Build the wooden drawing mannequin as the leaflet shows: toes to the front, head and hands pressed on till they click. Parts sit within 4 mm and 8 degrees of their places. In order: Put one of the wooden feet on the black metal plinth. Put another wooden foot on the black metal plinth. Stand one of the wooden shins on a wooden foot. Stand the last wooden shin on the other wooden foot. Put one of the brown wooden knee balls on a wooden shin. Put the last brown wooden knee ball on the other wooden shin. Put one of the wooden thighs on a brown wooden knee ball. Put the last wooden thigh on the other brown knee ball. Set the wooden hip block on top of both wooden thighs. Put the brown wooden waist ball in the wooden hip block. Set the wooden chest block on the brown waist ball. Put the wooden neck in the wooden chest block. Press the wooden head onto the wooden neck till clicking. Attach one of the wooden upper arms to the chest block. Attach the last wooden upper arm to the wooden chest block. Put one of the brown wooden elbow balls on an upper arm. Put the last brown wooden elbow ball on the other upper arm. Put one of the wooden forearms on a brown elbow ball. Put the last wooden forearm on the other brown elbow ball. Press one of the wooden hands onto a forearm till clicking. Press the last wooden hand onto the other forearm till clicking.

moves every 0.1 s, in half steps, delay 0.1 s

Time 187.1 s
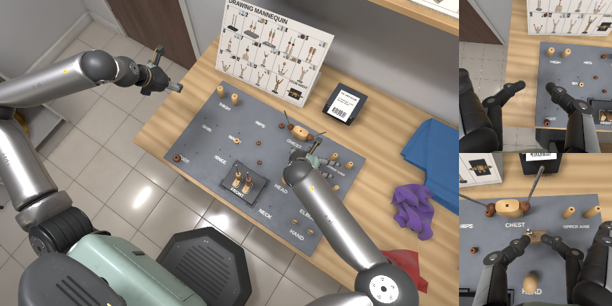C570 R544733332530582549585501448017t500482645i523601631m500517646r477601631e554640236 L435695389528587541582500443034t500527645i523398629m500475647r477397629e344633337

R488460479
R495468489
R498480494
R501490497
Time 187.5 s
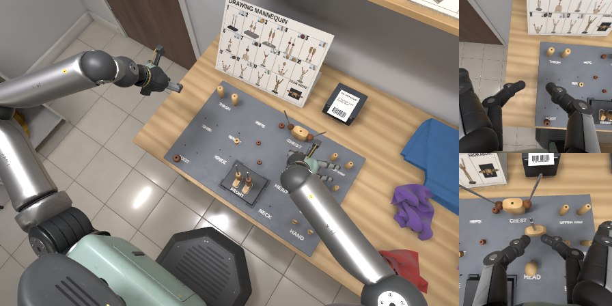C570 R542726329530582550585501448017t500482645i523601631m500517646r477601631e554637233 L435695388528587541582500443034t500527645i523398629m500475647r477397629e344633337

R501496497
hold
hold
hold
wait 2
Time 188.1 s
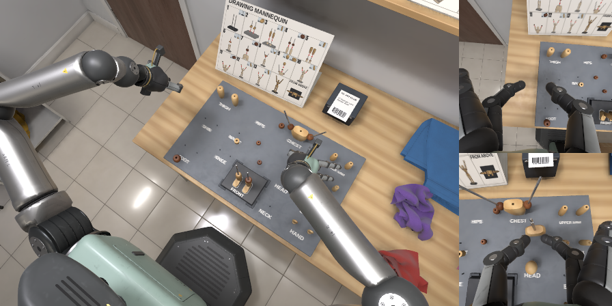C570 R542725328530582549585500448017t500482645i523601631m500517646r477601631e554636233 L435695389528587541582500443034t500527645i523398629m500475647r477397629e344633337

hold
R502508503499498498500
R506516508499496498500
R508524512500496500500
R509526516500496500500
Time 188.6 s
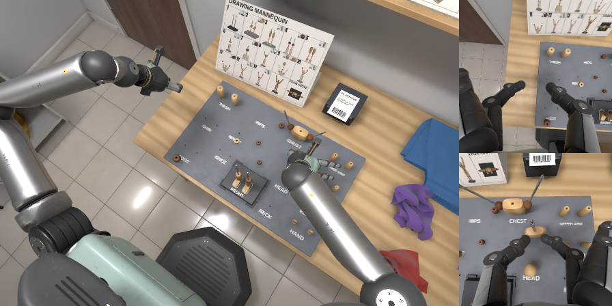C570 R543729330529582549587499450017t500482645i523601631m500517646r477601631e554638235 L435695389528587541582500443034t500527645i523398629m500475647r477397629e344633337

R510530518
R510528518
R509524513
R507518510
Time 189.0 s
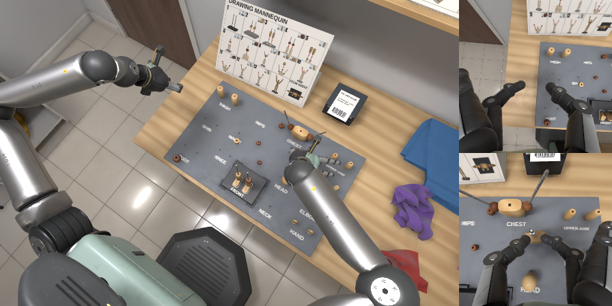C570 R545735335529582549587499451017t500482645i523601631m500517646r477601631e554643238 L435695389528587541582500443034t500527645i523398629m500475647r477397629e344633337

hold
R502502499
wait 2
Rt500502500i500502498m500499500r500502498
Rt500505500m500496500
hold
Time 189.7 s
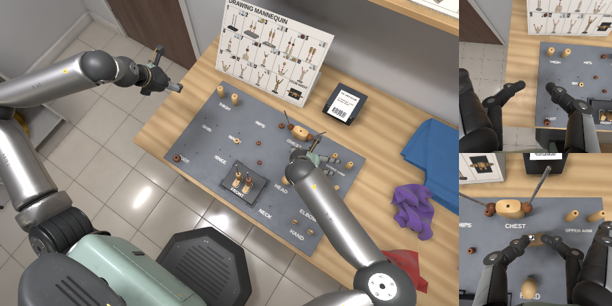C570 R546737335529582550587499451016t500483645i523601631m500516646r477601631e554644239 L435695389528587541582500443034t500527645i523398629m500475647r477397629e344633337

Rt500505500m500495500
Rt500505500m500495500
Rt500505500m500495500
Rt500505500m500495500
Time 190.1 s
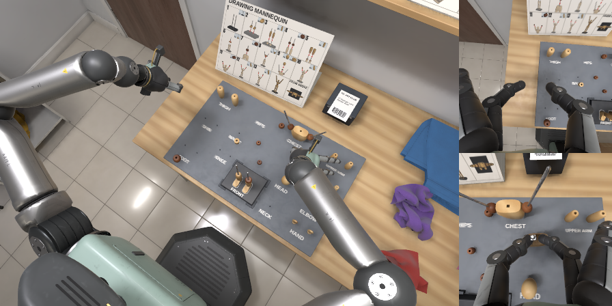C570 R546737335529582550587499451005t500488645i523600631m500511647r477600631e554644239 L435695389528587541582500443034t500527645i523398629m500475647r477397629e344633337

Rt500501500m500499500
Rt500506497i500501499m500490495r500501499
Rt500512494i500498502m500482490r500498502
Rt500516492i500495504m500477487r500495504
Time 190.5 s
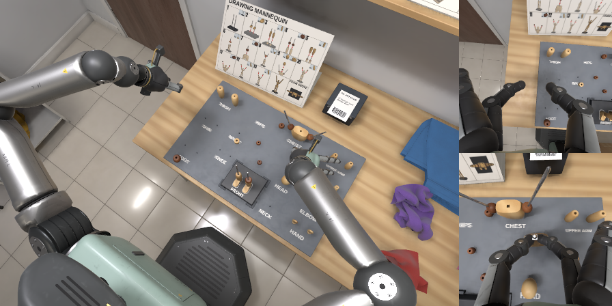C570 R546737335529582550587499451001t500490645i523599632m500509646r477599632e554644239 L435695389528587541582500443034t500527645i523398629m500475647r477397629e344633337

Rt500515492i500493505m500478488r500493505
Ri500493505r500493505
Ri500493505r500493505
Ri500493504r500493504
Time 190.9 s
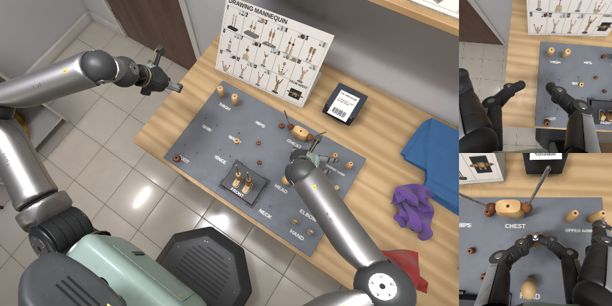C570 R546737335529582550587499451000t500491644i523592638m500508646r477592638e554644239 L435695389528587541582500443034t500527645i523398629m500475647r477397629e344633337

R499490498t500514493i500493504r500493504
R499480498
R501466497i500494503r500494503
R501462494500502500500i500494503r500494503
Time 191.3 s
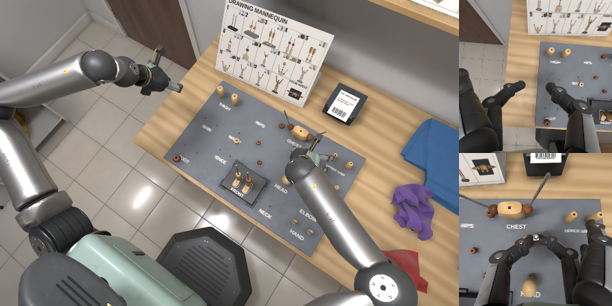C570 R546734335529582550587499451000t500491644i523585642m500508646r477585642e554643238 L435695389528587541582500443034t500527645i523398629m500475647r477397629e344633337

R501484497500506500500e493488507
R501514497500506500500i500495502r500496502e493502515
R501524497500504500500
R501520497
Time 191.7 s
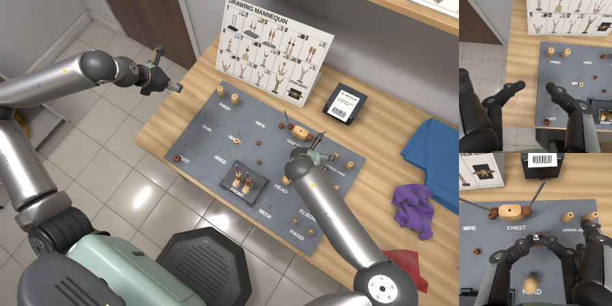C570 R546734335530582548585499448000t500491644i523578645m500508646r477579645e553641239 L435695389528587541582500443034t500527645i523398629m500475647r477397629e344633337

hold
hold
R499498498
hold
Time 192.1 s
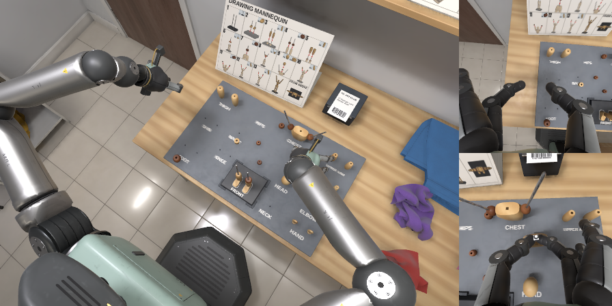C570 R546735335531582548585499448000t500491644i523577645m500508646r477578645e553642240 L435695388528587541582500443034t500527645i523398629m500475647r477397629e344633337

hold
hold
R501500497
R499504496
R501506497
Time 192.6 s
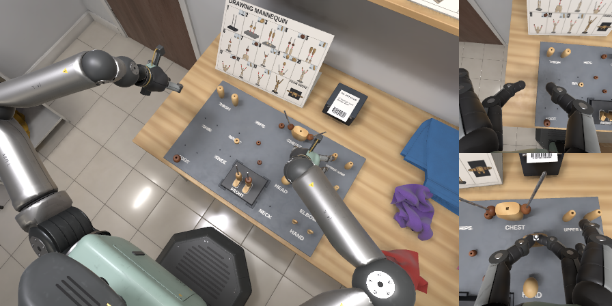C570 R546736335531582548585499448000t500491644i523577645m500508646r477578645e553642240 L435695389528587541582500443034t500527645i523398629m500475647r477397629e344633337

R501508497
R501508497
R499508498
R501498497
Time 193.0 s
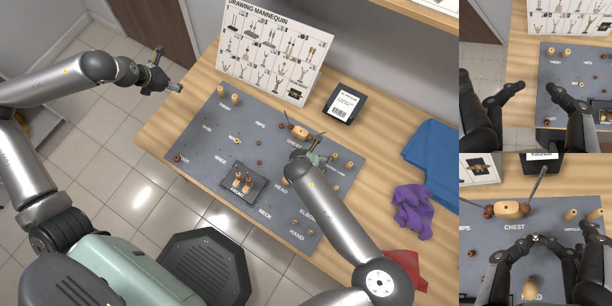C570 R546737335530582549585500448000t500491644i523577645m500508646r477578645e553643240 L435695389528587541582500443034t500527645i523398629m500475647r477397629e344633337

hold
hold
hold
R499498496
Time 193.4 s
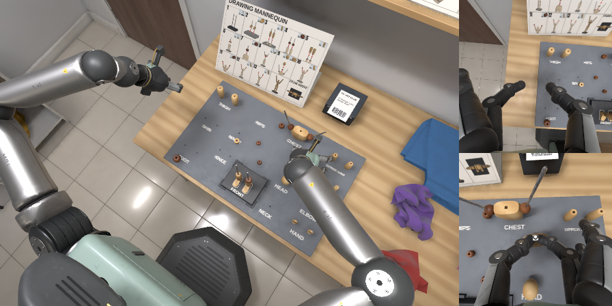C570 R546737335530582549585499448000t500491644i523577645m500508646r477578645e553643240 L435695389528587541582500443034t500527645i523398629m500475647r477397629e344633337

hold
Rt500509496m500486494
Rt500502499m500497499
Rt500499500m500501500
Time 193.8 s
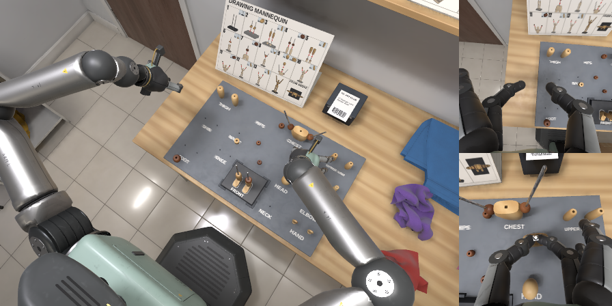C570 R546737335530582549585499448002t500490645i523577645m500509646r477578645e553643240 L435695389528587541582500443034t500527645i523398629m500475647r477397629e344633337

hold
Rt500499500
Rt500499500m500501500
Rt500496500m500504500
Rt500493500i500511494m500506500r500511494
Rt500493500i500517491m500505500r500515491
Rt500496500r500516490
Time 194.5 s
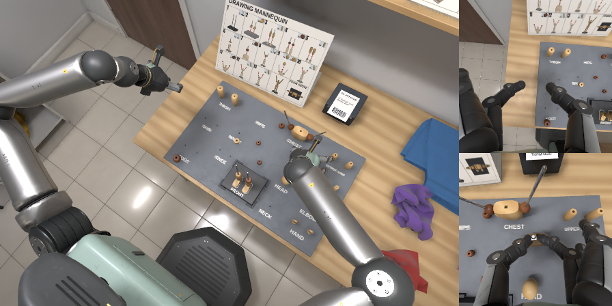C570 R546737335530582548585499448012t500484645i523582643m500514646r477583643e553643240 L435695389528587541582500443034t500527645i523398629m500475647r477397629e344633337

Ri500512492r500514490
Ri500510492r500510493
Rr500507494
Ri500506495r500504497
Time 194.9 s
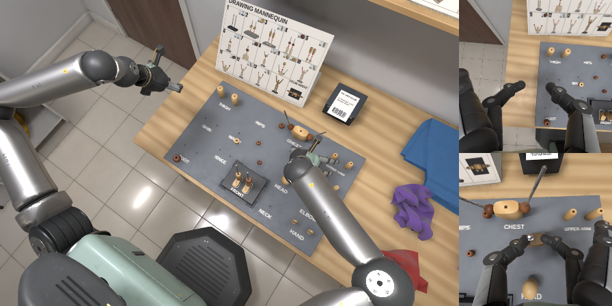C570 R546737335530582548585499448017t500482645i523598633m500516646r477600631e553643240 L435695389528587541582500443034t500527645i523398629m500475647r477397629e344633337

hold
Rr500503497
R499496496r500502498
R496492491
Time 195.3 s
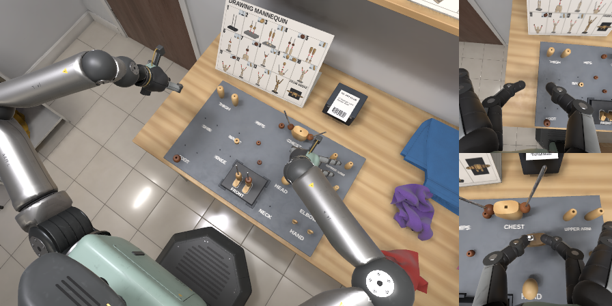C570 R546737335530582548585499448017t500482645i523602629m500516646r477601630e553643240 L435695389528587541582500443034t500527645i523398629m500475647r477397629e344633337

R491486484r500502498
R486476476
R482468471
R485460474501500502500
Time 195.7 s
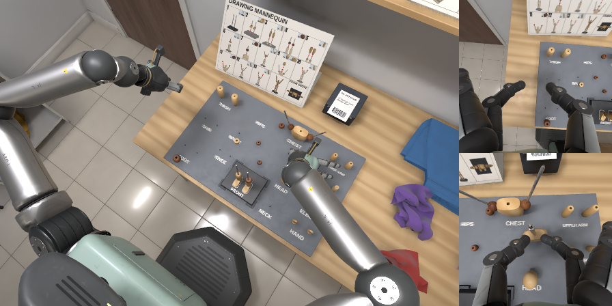C570 R544733331530582549585499448017t500482645i523602629m500516646r477601631e554641238 L435695389528587541582500443034t500527645i523398629m500475647r477397629e344633337

R489460481
R493468490
R498482494
R499490498
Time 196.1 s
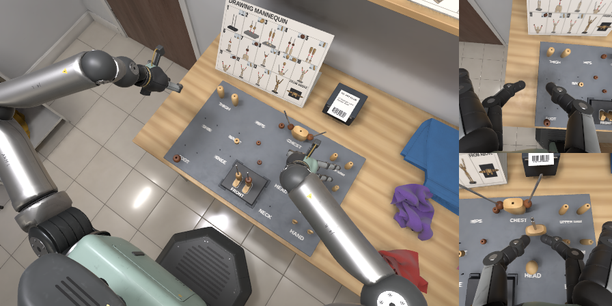C570 R542726328530582549585500448017t500482645i523602629m500516646r477601631e554636234 L435695388528587541582500443034t500527645i523398629m500475647r477397629e344633337

hold
hold
hold
R504508502500498500500
R507516507500496500500
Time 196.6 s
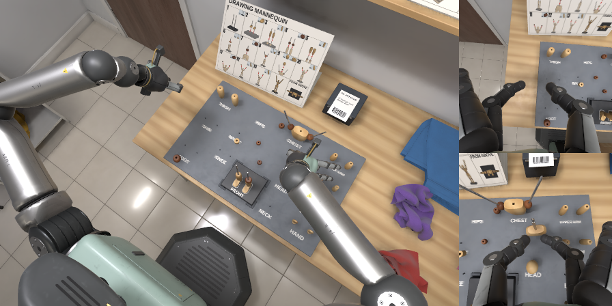C570 R542725329530582549585500448017t500482645i523602629m500516646r477601631e554637234 L435695389528587541582500443034t500527645i523398629m500475647r477397629e344633337

R511524512500496500500
R513528515500496500500
R511530516
R511528516
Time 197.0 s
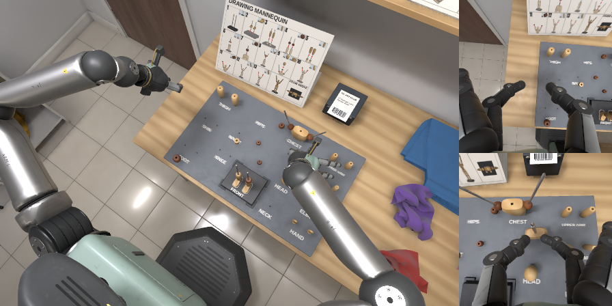C570 R543731332528582549587500450017t500482645i523602629m500516646r477601631e555640235 L435695389528587541582500443034t500527645i523398629m500475647r477397629e344633337

R509526513
R507518510
R503510505
hold
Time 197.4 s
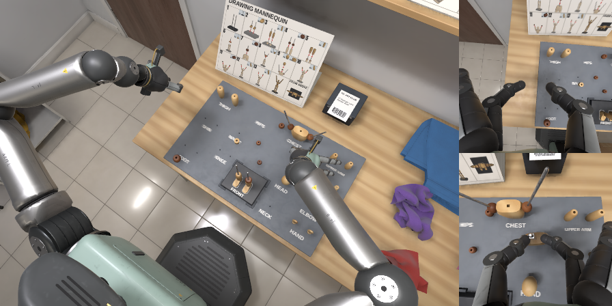C570 R546737335528582549587500450017t500482645i523602629m500516646r477601631e554644238 L435695389528587541582500443034t500527645i523398629m500475647r477397629e344633337

hold
hold
Rt500503500m500497500r500502498
Rt500505500m500496500
Rm500496500
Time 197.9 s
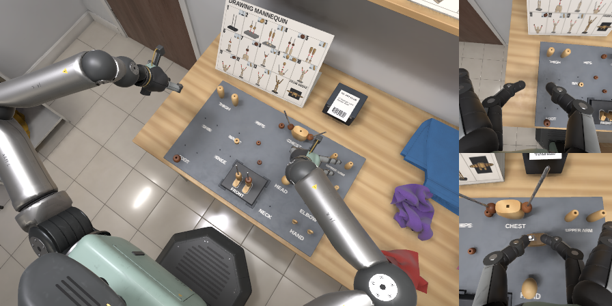C570 R546737335528582550587500450013t500484645i523602629m500514646r477600631e554644238 L435695389528587541582500443034t500527645i523398629m500475647r477397629e344633337

Rt500505500m500496500
Rt500505500m500496500
Rt500505500m500496500
Rt500505500m500496500
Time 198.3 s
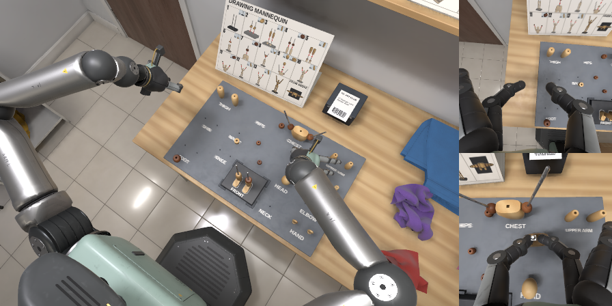C570 R546737335528582550587500450005t500488645i523602629m500511646r477600631e554644238 L435695389528587541582500443034t500527645i523398629m500475647r477397629e344633337

Rt500501500m500499500
Rt500506497i500498502m500491496r500501499
Rt500511494i500494505m500482491r500498502
Rt500515492m500477487r500495504
Ri500494505r500493505
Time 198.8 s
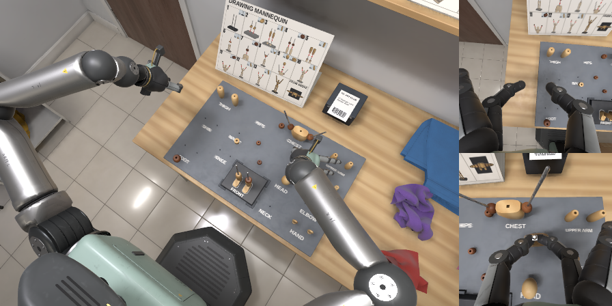C570 R546737335528582550587500450001t500490644i523599632m500509646r477599633e554644238 L435695389528587541582500443034t500527645i523398629m500475647r477397629e344633337

Rt500514493i500494505m500477488r500493505
Ri500493505r500493505
Ri500493505r500493504
Rr500493504
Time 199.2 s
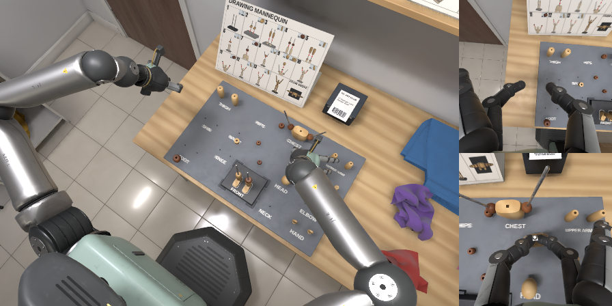C570 R546737335528582550587500450000t500491644i523592638m500509646r477590639e554644238 L435695389528587541582500443034t500527645i523398629m500475647r477397629e344633337

R501494497i500495503
R501486497r500494503
R499474496
R498462497i500496502r500495502
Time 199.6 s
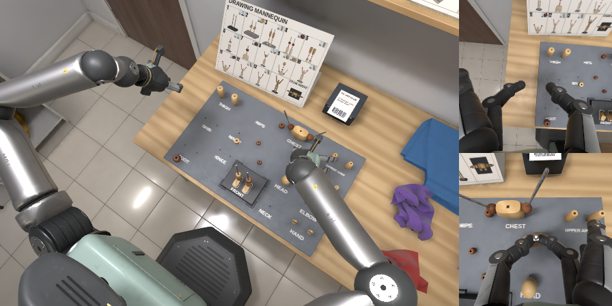C570 R546735335528582550587500450000t500491644i523586641m500509646r477583643e554643238 L435695389528587541582500443034t500527645i523398629m500475647r477397629e344633337

R499470498500504500500i500496502r500496502
R499500498500506500500e492496513
R501522497500506500500i500496502r500498501
R501522497
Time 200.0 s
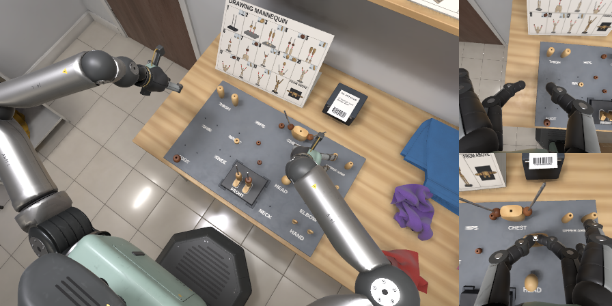C570 R546732335530582549585500448000t500491644i523583643m500509646r477579645e553641239 L435695388528587541582500443034t500527645i523398629m500475647r477397629e344633337

R501514497
hold
hold
Ri500498500
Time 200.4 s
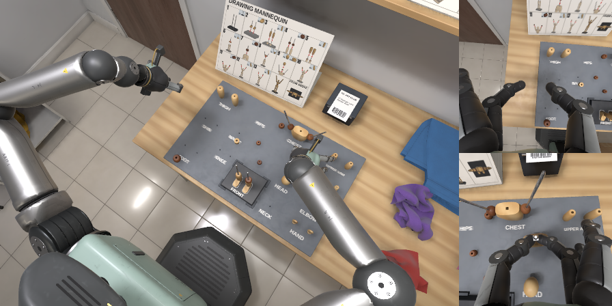C570 R546735335530582548585500447000t500491644i523580644m500509646r477578645e553642239 L435695389528587541582500443034t500527645i523398629m500475647r477397629e344633337

hold
R501500497
R501504497
R501506497
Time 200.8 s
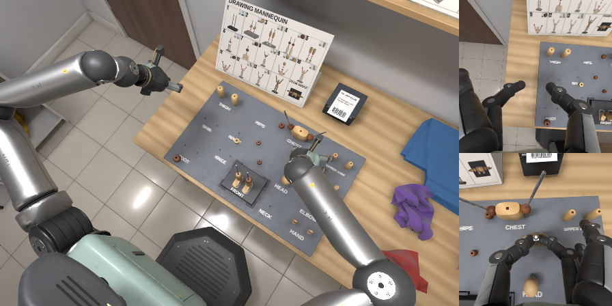C570 R546735335530582548585500447000t500491644i523578644m500509646r477578645e553643239 L435695389528587541582500443034t500527645i523398629m500475647r477397629e344633337

R499508498
R499508498
R499508498
R501498497
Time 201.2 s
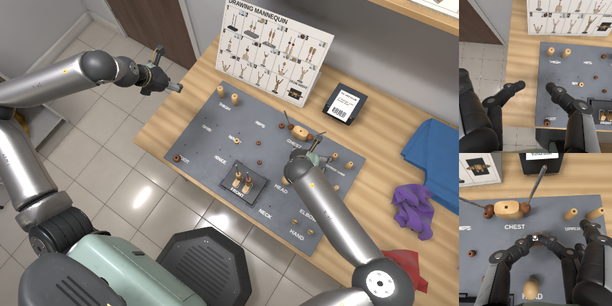C570 R546737335530582549585500447000t500491644i523578644m500508646r477578645e553644240 L435695389528587541582500443034t500527645i523398629m500475647r477397629e344633337

R502496496
hold
hold
hold
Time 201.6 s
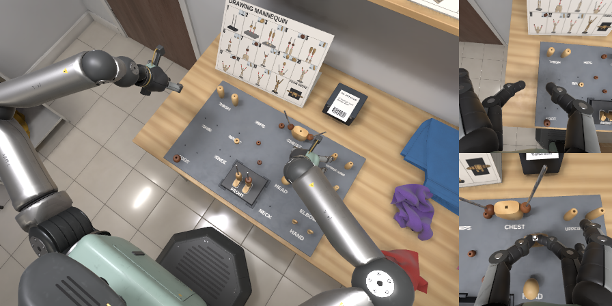C570 R546737335530582548585500447000t500491644i523578644m500508646r477578645e553643240 L435695389528587541582500443034t500527645i523398629m500475647r477397629e344633337

hold
Rt500508496m500487494 L509504496502504499500
Rt500501500m500499500 L522510492502508499500
Rt500499500m500501500 L543522488503514498500
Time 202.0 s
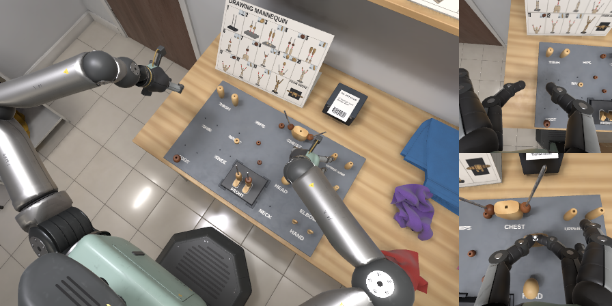C570 R546737335530582548585500447001t500490644i523578644m500509646r477578645e553643240 L437696388530587541581500441034t500527645i523398629m500475647r477397629e345633338

L563532486505520497500
Rt500499499m500500499 L578544483505526494500
R499498496m500501500 L590548482507530493500
R496492491t500496500i500502499m500504500r500502499 L591550481507532493500
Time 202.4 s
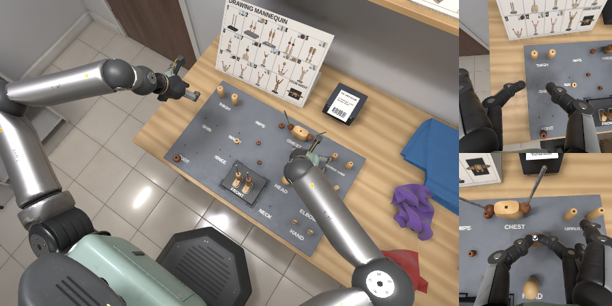C570 R546737335530582548585500447004t500489644i523578644m500510646r477578645e553643240 L451704386538584538570500429034t500527645i523398629m500475647r477397629e350635341

R493486483t500495500 L593552480506532491500e553520524
R487474470t500496500m500502500 L591552481506532491500e555522523
R486464459t500499500 L591552481506532491500e556526522
R504454449i500509495r500510495 L591552481505532489500e561532521
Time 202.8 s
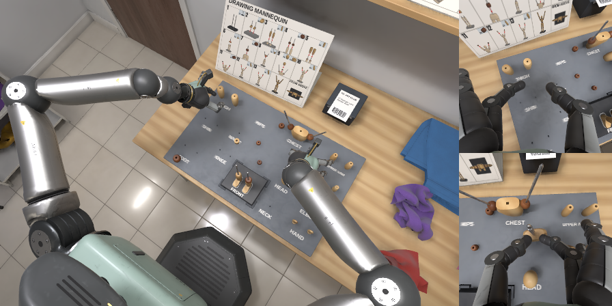C570 R543732330530582549585500447012t500484644i523580644m500514646r477579644e555640235 L475717381552580529549500413034t500527645i523398629m500475647r477397629e365640347

R528450442498502501500t500499500i500512493m500501500r500514492 L592552482505532489500e562536520
R544446438497502502500i500517490r500514492 L592552482505532489500e569540518
R552444435495502503500i500511493r500513491 L595552483505532489500e573544515
R554444434i500508494r500511492 L592552482502530489500e577544510
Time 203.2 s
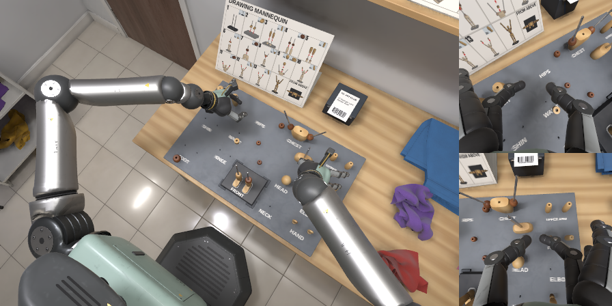C570 R550722318530583547584500446013t500484644i523594636m500514646r477593637e558636223 L493728378562576519529500404034t500527645i523398629m500475647r477397629e375646350

R557444434497502502500i500506495 L593552484502532489500e579552506
R557444434497502502500i500506496r500504496 L592552485502532489500e588554500
R553444436497502502500r500502498 L589552485502530489500e594540491
R552444435496502501500 L580546486500528490500e596536485
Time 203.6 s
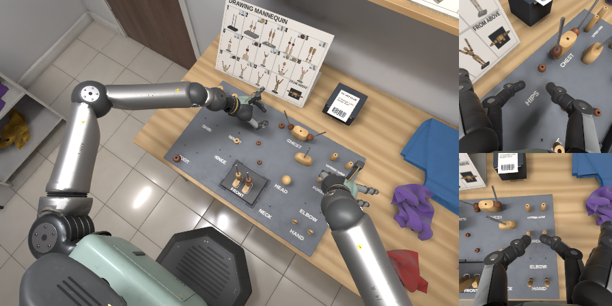C570 R564708303529585545584501445013t500484644i523602629m500515646r477600632e561634199 L517741374571570502503500400034t500527645i523398629m500475647r477397629e398657351

R552446435496502501500r500504496 L568538489502524492500e584536481
R546452444497502502500 L547526494501516494500e562532484
R537458455497502502500 L528514495499510496500e540520487
R523470470r500502498 L511504498
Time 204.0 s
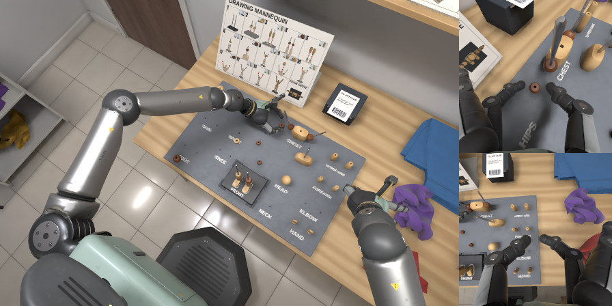C570 R575698290528586542583501444013t500484644i523602629m500515646r477600632e560636186 L528747371573567492489500401034t500527645i523398629m500475647r477397629e411663348

R510482483 L500500500
R503490493
hold
R499498498
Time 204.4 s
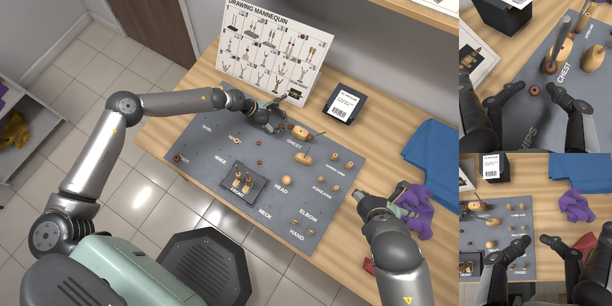C570 R577696288528586542583500444013t500484644i523602629m500515646r477599632e560636185 L529747372574567491489500401034t500527645i523398629m500475647r477397629e412663347

R497498499500502500500
R496498498 L497498499
hold
R497498499
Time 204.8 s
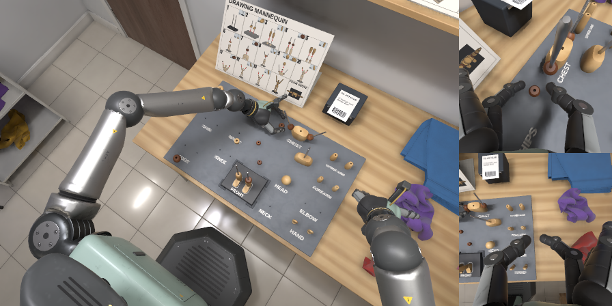C570 R577696288528586542582501443013t500484644i523602629m500515646r477599632e560636185 L529747372574567492489500401034t500527645i523398629m500475647r477397629e412663348

hold
R496498501 L496498501
R494496502 L493500500
hold
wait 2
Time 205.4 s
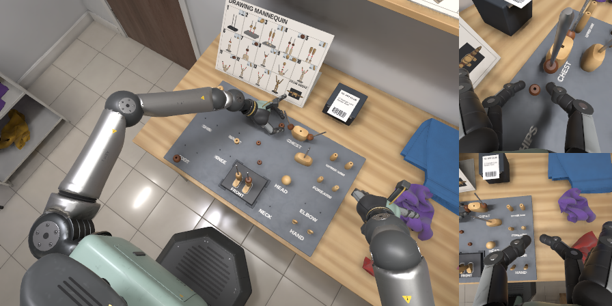C570 R577696288528586542582500443013t500484644i523602629m500515646r477599632e560636185 L528748372574567492489500401034t500527645i523398629m500475647r477397629e411663348

hold
L497502499
R497498499 L497506499
L497508499502502499500
L499510498
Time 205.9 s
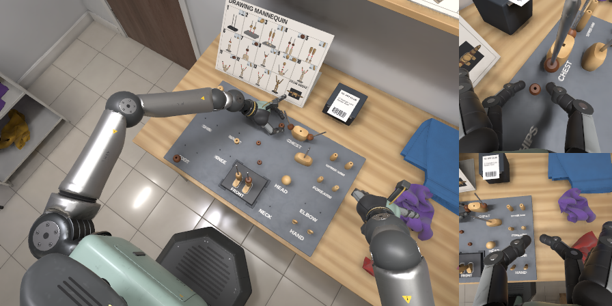C570 R577696288528586542582501443013t500484644i523602629m500515646r477599632e560636185 L528749372574567492488500401034t500527645i523398629m500475647r477397629e412664348

L499510498
L497510499
L497508499
L496508498
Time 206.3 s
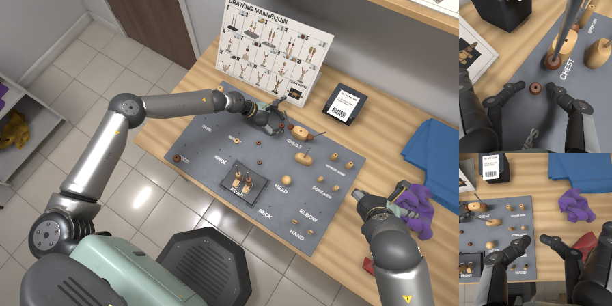C570 R577696288528586542582501443013t500484644i523602629m500515646r477599632e560636185 L528752372574567491488500401034t500527645i523398629m500475647r477397629e412666347

L497510499
L497510499
L497510499
L496508498
